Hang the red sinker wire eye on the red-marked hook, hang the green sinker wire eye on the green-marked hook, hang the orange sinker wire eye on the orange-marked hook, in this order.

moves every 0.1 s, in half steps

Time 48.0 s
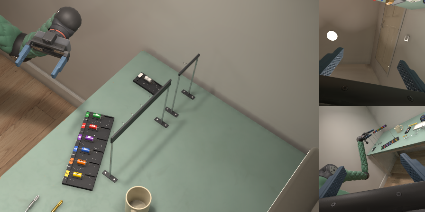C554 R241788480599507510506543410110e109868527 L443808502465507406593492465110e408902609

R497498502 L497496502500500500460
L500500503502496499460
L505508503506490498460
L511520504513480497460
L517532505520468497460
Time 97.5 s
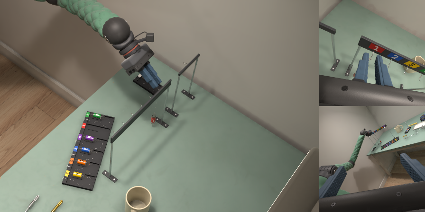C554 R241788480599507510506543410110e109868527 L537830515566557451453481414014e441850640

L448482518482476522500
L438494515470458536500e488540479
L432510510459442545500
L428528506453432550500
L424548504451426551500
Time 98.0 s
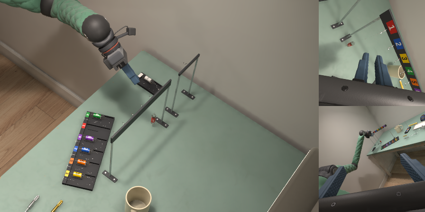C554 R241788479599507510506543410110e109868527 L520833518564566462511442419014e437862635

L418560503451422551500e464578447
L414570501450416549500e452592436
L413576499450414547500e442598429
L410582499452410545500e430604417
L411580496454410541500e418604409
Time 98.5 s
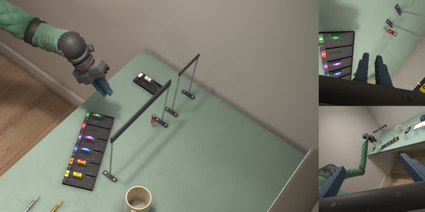C554 R241788480599507510506543410110e109868527 L497854518556580477580441491014e421888618

L417574494458412538500e420588418
L418570493462414535500e441556454
R498496504 L427566494463414531500e464530490
L441560496467414529500e476520499
L452554494468416527500e481518492
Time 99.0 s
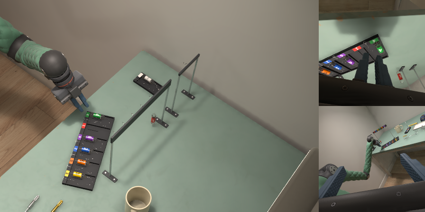C554 R241788480599507510506543410110e109868527 L479872516546588487571473566014e406903608

L468542495473422524500e488512484
L478534494476428521500e502498496
L489522496481442515500e517484512
L494512499487460510500e522482516
L496504501494478505500e516488508
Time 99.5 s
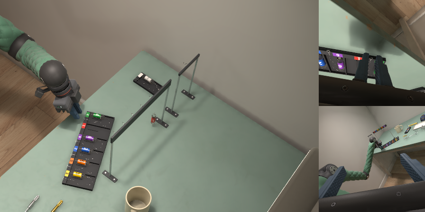C554 R241788480599507510506543410110e109868527 L474881514536593493521499598014e407902610

L498500501
hold
hold
hold
hold
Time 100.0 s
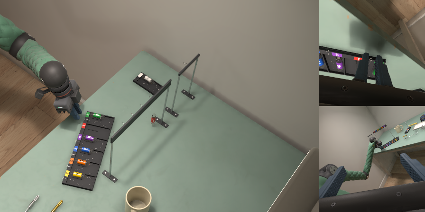C554 R241788480599507510506543410110e109868527 L474881514536593494519499598014e408902610

hold
hold
hold
hold
hold
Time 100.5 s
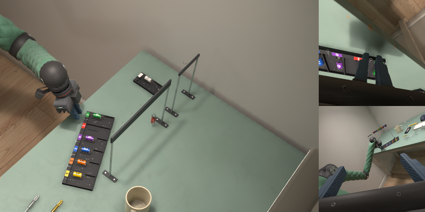C554 R241788480599507510506543410110e109868527 L474881514536593494519499598014e408902610

hold
hold
hold
L501504502498500501500e507494505
L504510502e511490517
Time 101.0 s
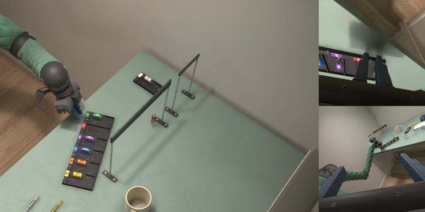C554 R241788480599507510506543410110e109868527 L474882514535593493519500598014e408902611

L507516502e513488520
L508518501e513486520
L508510501e515484516
L506500501e517482512
Le512488506
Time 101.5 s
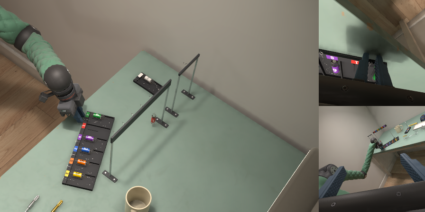C554 R241788480599507510506543410110e109868527 L477886514535593493519500598014e412898617

hold
L498496501
hold
hold
hold
